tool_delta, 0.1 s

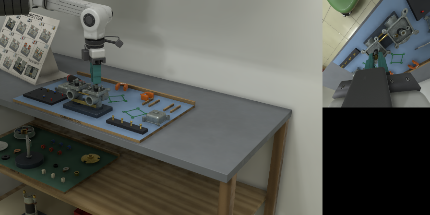R -225 562 1561, 0 100 0, -41 0 91, 15. Base. Camera 705, 1 39 92, 100 -2 0

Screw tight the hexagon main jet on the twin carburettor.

R500500500500500443502 B500500500
